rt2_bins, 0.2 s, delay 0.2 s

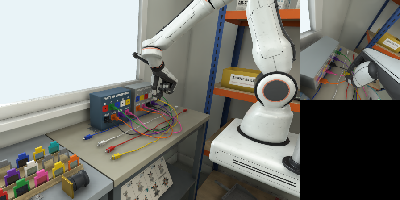R 563 -45 131, 17 -3 -98, -11 -99 1, 0, tips 21 52 176, 24 80 178, 9 64 89, -15 60 79, -31 59 72. Base. Camera 6 783 427, 56 -77 -30, -79 -61 6

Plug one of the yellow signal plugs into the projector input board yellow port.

0 139 128 126 128 128 129 254 128 129 128 128 127 128 128 128 128 128 128 128 128 128 128 128 128 128
